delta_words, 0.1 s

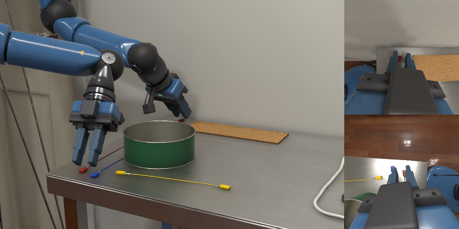R -186 360 975, -17 76 -63, -97 0 26, 23. L 20 360 1336, 42 75 51, 77 0 -64, 23. Camera 389, -1 27 96, 100 2 0

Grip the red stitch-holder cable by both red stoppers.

R left 3 down 4 away 1 L left 1 down 4
